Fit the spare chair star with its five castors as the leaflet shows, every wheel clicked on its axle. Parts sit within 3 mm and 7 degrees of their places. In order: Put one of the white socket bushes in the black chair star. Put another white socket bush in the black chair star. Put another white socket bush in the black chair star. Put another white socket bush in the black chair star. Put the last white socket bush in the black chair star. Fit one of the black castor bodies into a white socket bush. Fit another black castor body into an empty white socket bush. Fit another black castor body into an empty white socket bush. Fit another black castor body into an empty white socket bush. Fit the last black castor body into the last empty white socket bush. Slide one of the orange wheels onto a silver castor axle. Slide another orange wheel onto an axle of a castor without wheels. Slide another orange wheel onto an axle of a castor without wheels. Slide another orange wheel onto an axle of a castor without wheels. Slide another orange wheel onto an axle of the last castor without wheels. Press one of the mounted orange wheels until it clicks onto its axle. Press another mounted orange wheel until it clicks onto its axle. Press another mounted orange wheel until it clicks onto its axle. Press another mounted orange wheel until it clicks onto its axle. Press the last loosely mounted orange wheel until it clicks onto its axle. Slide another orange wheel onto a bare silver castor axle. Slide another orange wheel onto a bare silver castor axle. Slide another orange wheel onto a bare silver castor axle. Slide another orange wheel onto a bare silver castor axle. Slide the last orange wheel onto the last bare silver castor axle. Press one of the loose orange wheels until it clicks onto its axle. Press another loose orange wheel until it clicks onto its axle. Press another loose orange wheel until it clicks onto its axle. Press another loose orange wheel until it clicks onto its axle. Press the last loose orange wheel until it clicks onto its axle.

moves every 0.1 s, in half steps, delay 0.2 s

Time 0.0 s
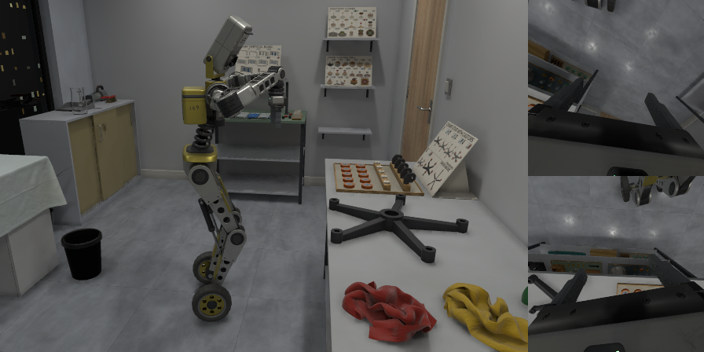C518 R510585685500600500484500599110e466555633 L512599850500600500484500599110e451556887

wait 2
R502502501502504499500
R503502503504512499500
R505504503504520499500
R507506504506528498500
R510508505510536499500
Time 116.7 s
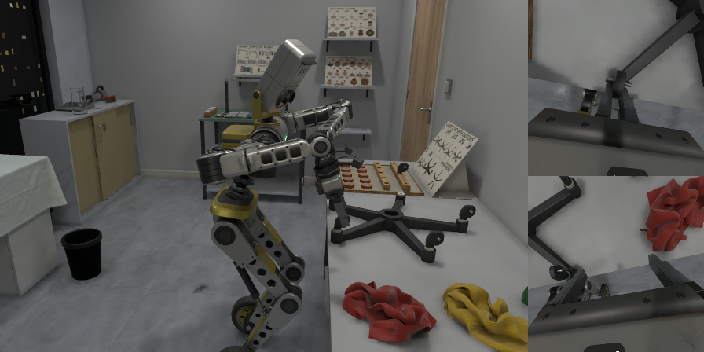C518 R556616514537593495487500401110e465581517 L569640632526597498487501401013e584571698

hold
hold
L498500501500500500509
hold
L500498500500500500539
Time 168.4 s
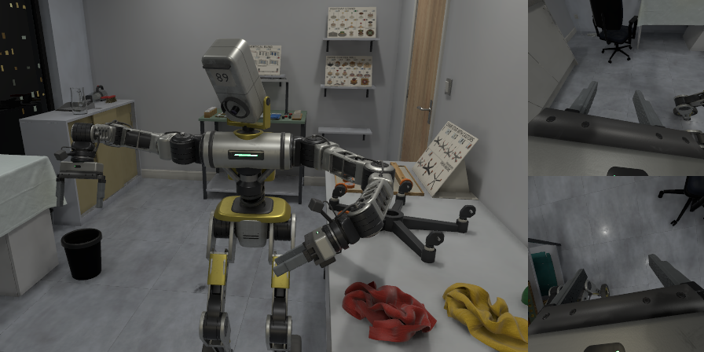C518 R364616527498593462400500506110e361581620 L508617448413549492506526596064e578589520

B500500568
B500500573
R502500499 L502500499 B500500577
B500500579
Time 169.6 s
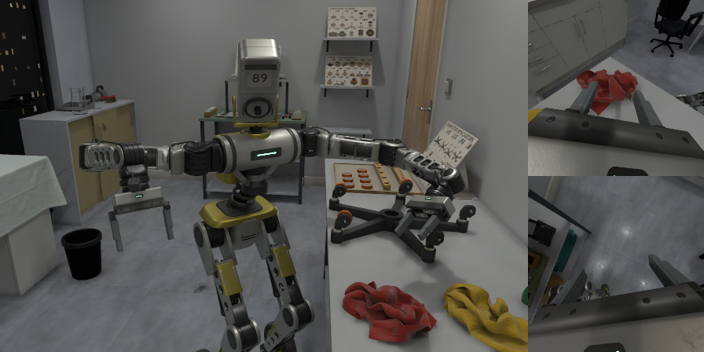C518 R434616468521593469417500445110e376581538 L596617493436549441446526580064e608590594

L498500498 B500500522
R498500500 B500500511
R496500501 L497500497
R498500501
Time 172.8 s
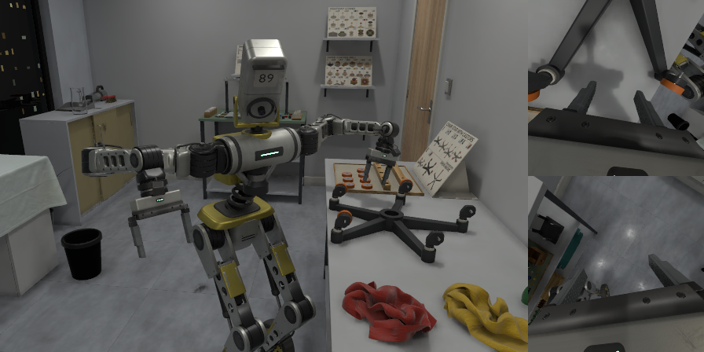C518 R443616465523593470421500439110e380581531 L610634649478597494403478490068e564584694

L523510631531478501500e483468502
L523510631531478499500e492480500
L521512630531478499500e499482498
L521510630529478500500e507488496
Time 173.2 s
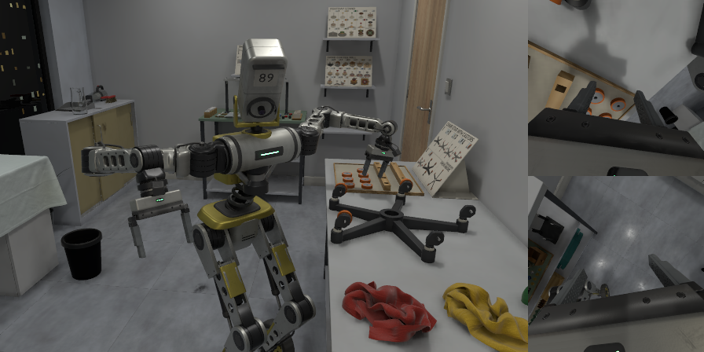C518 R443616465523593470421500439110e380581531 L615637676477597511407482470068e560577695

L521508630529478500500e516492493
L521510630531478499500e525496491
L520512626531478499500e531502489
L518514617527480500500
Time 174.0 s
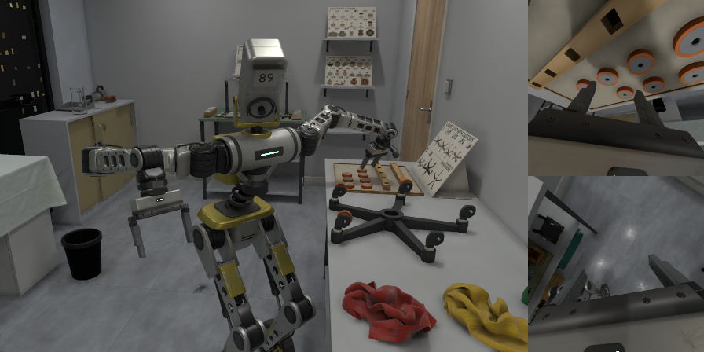C518 R443616465523593470421500439110e380581531 L622642723470588537420498440068e569576692

L501508506502500500500
hold
hold
hold
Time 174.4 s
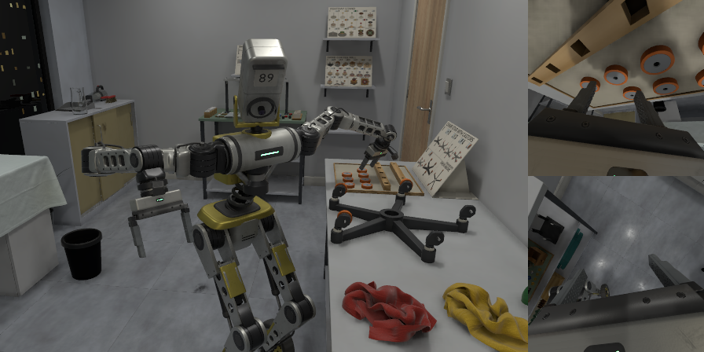C518 R443616465523593470421500439110e380581531 L622644728469586540421500439068e571577691

hold
L500506502
L497512505
L494524509
L491534512
L491540512
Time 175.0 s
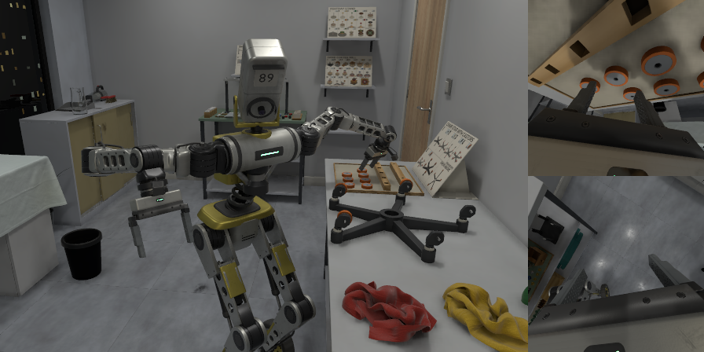C518 R443616465523593470421500439110e380581531 L622646729469586540421500439068e571578691

L491538512e501520502
L494526509
L497516505500500500460
L497508503500500500460
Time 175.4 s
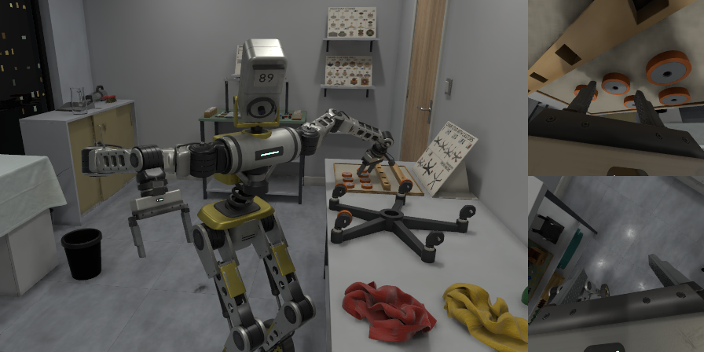C518 R443616465523593470421500439110e380581531 L620653731469586540421500439068e572581691

L500504502500500500460
L500502502500500500490
L500502500500500500490
L500502500500500500490
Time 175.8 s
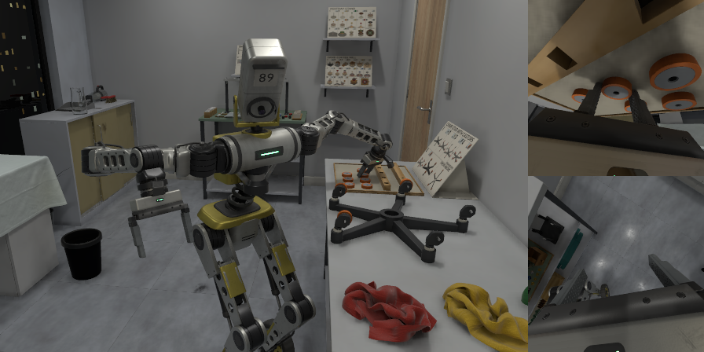C518 R443616465523593470421500439110e380581531 L619655732469586540421500439049e572582691

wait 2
L500492500
L501480496498500500500
L500456482496502499500
L502436464492504498500
L504426439484506496500
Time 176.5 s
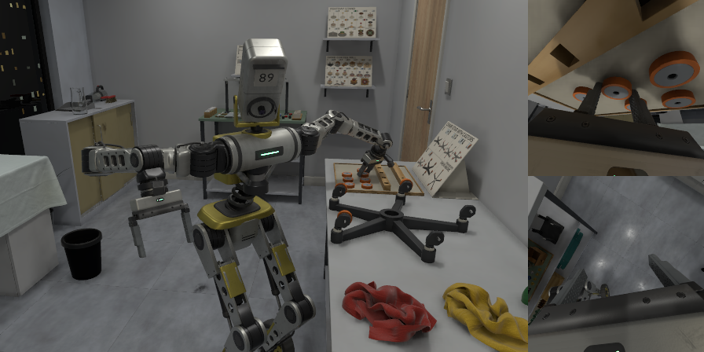C518 R443616465523593470421500439110e380581531 L619653732469587539421500439049e571581691

L505426415479508495500e467476511
L507438399477508495500e469488509
L507454389473510494500
L509472379471510493500
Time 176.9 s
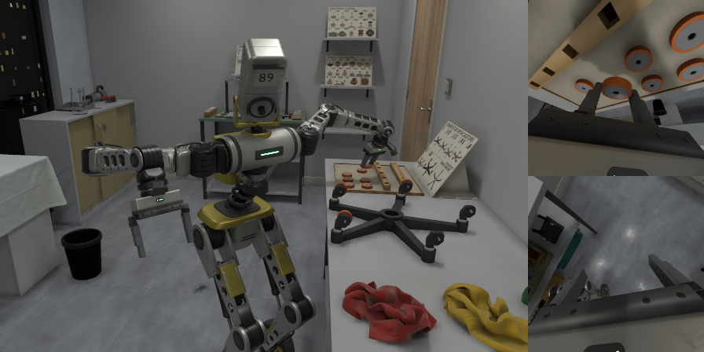C518 R443616465523593470421500439110e380581531 L620637716475592530418496444049e563574694

L509486371469510493500
L511498365467512492500e499522504
L511502363465514492500e508528502
L511502363465512492500e515530499
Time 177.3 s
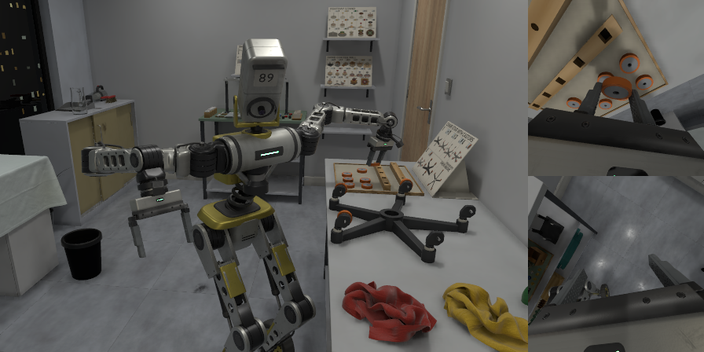C518 R443616465523593470421500439110e380581531 L622631694481597515414490451049e561574694

L510502361467512492500
L510502361467512492500
L510500361465512492500
L510498361465512492500e531526489
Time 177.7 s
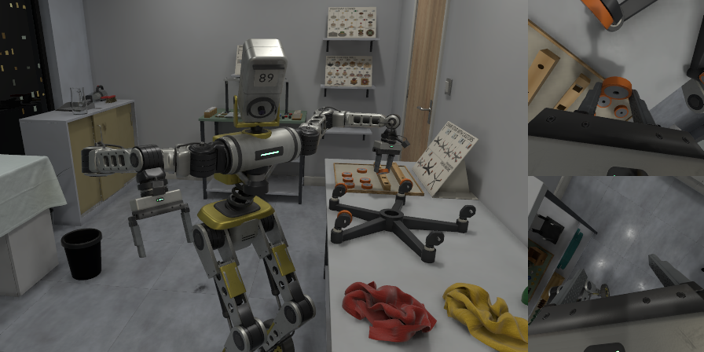C518 R443616465523593470421500439110e380581531 L624631661488599490408485464049e565580694

L510498361465514490500e536530486
L510498361465514490500
L509498363465512492500
L509498363467512492500
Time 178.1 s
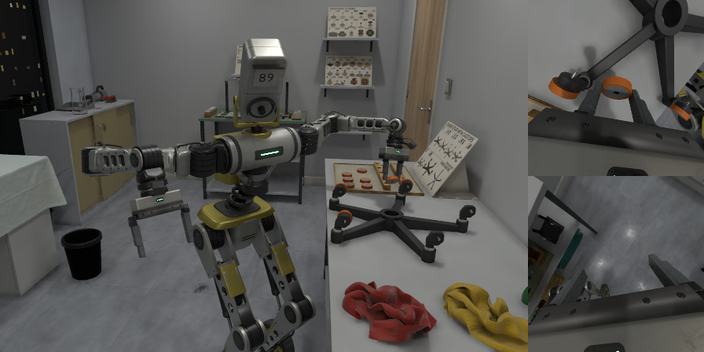C518 R443616465523593470421500439110e380581531 L626631636491595470404484475049e571584692

L509496363467512492500
L507496362465512490500
L507496364465512490500e553510459
L509496364467512490500e554508451
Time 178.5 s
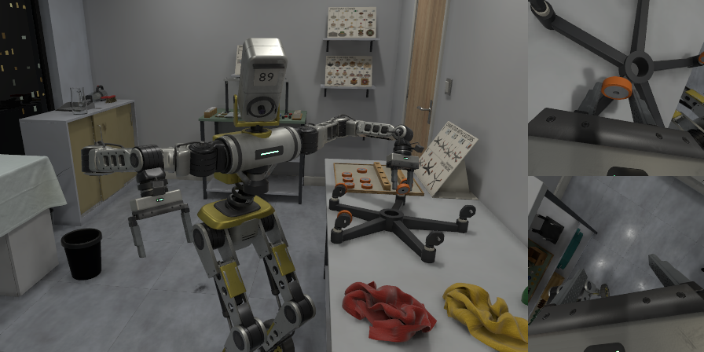C518 R443616465523593470421500439110e380580531 L628630607493586449402485488049e581586686

L509498364467512492500e556504443
L508506368467512492500
L507518372467512490500
L507532381469510491500
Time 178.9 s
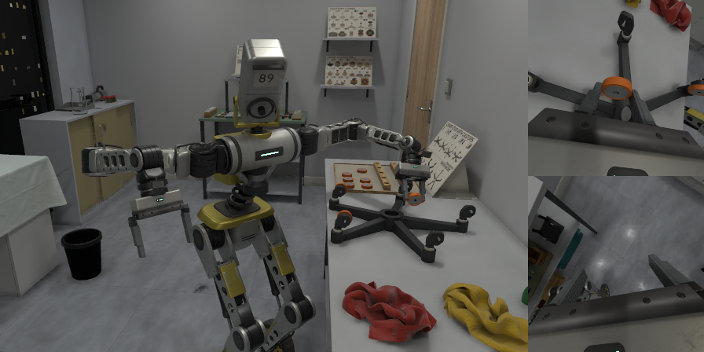C518 R443616465523593470421500439110e380581531 L629630574491570429400490502049e595587672

L507540391473508492500
L505540409479506493500
L502536429485504494500e528514441
L501522449492502498500
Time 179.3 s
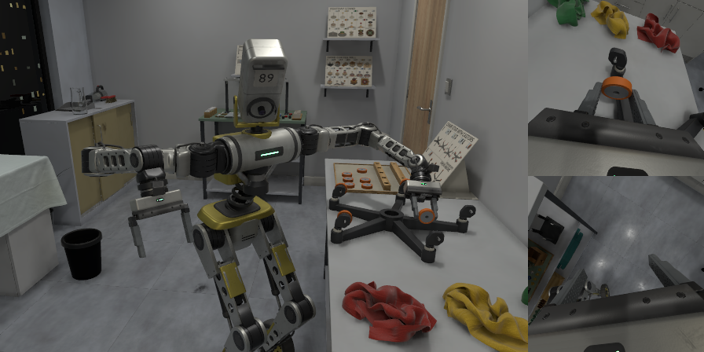C518 R443616465523593470421500439110e380581531 L630635552489556418401497511049e603589660

L500508463496500499500
L499504477
L499502485
hold
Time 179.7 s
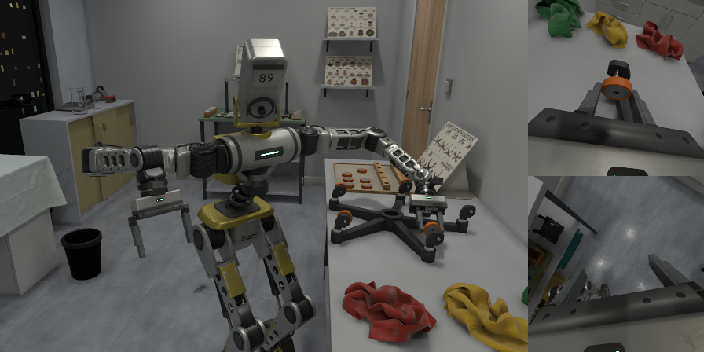C518 R443616465523593470421500439110e380581531 L630640540488550414401499513049e607591650

hold
hold
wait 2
L503498497
L506496493
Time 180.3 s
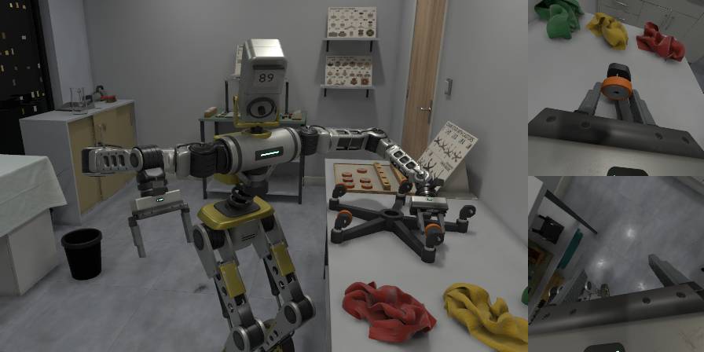C518 R443616465523593470421500439110e380581531 L630640539489550414401500513049e608592649

L505496495
hold
hold
hold
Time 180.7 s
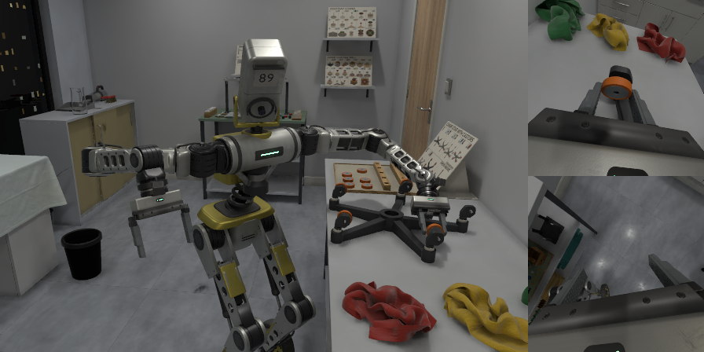C518 R443616465523593470421500439110e380581531 L631640538489550414401500513049e608592648

hold
L499500494
L498500489
L499500487
L499500487
L497500487
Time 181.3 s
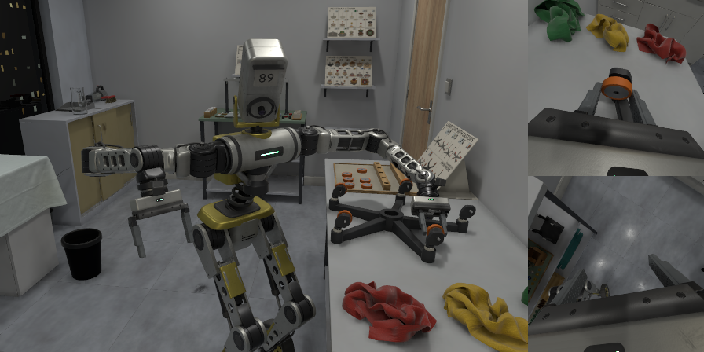C518 R443616465523593470421500439110e380581531 L631640536489550414401500513049e609592646

L499500487
L500498492
hold
hold
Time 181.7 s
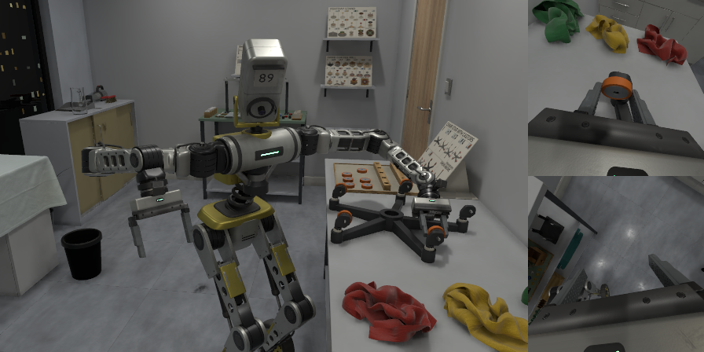C518 R443616465523593470421500439110e380581531 L631640534489550414401500513049e609592644

hold
hold
L500500500500500500515
hold
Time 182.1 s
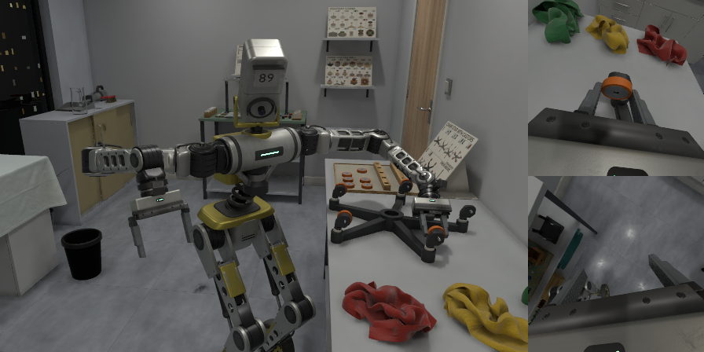C518 R443616465523593470421500439110e380581531 L630640533489550414401500513049e609592644

hold
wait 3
L500496508
L501488521
L504474544504500499500
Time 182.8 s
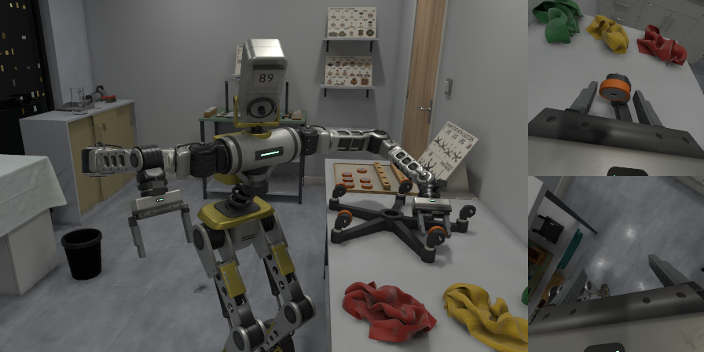C518 R443616465523593470421500439110e380581531 L630640534489550414401500513064e609592645

L503460566510500500500
L500454588516498502500
L499454604522496503500
L498462615526494502500
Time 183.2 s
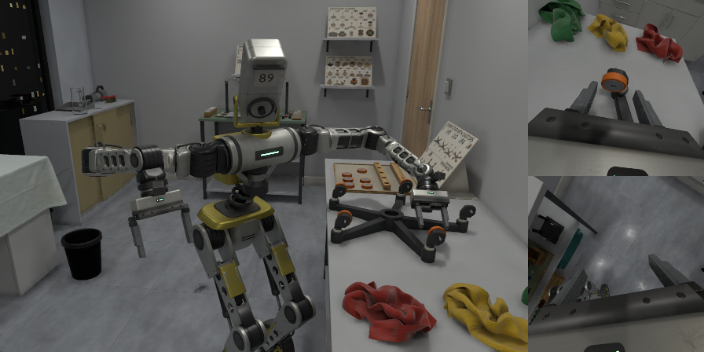C518 R443616465523593470421500439110e380581531 L631633545489554417401499513064e605588656

L497474620528494502500
L496490626528494502500
L497498631528496502500
L496504633530496503500e449512552
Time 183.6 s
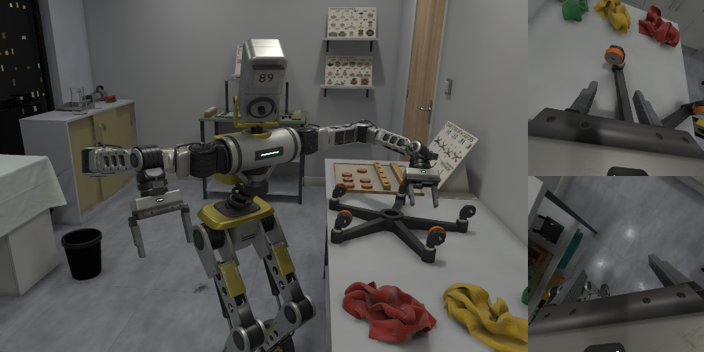C518 R443616465523593470421500439110e380581531 L630626569492568427400496508064e595588672

L496504633532494503500e450514548
L496506633530494503500
L496506634530496503504
L496504634530496503500
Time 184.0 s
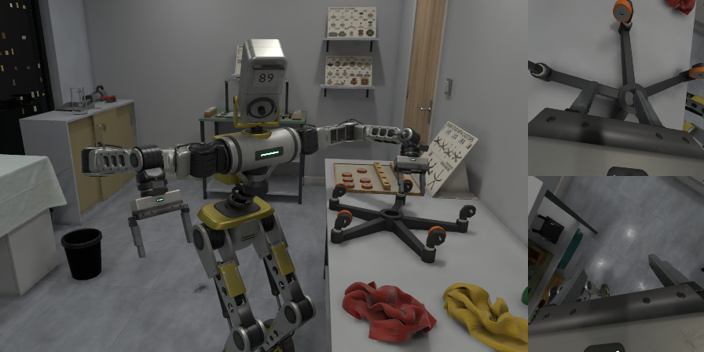C518 R443616465523593470421500439110e380581531 L630626598493582443400493502064e584590683

L496504634532494503500e454500530
L495504636532494503500e457498527
L495502636530494503500e460498522
L495502636530496503500
